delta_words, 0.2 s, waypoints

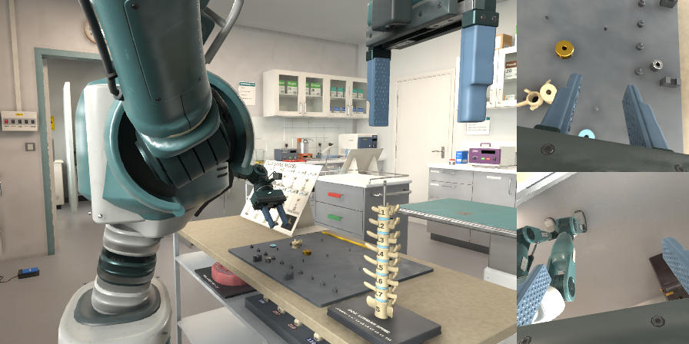R 155 -22 354, 0 100 0, 31 0 -95, 110. L 64 284 1156, 33 70 -63, -89 0 -46, 42. Base. Camera 1233, 0 10 100, 100 1 0

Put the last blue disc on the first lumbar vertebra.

R right 0 L left 18 down 56 away 36 ccw 6 B500500500
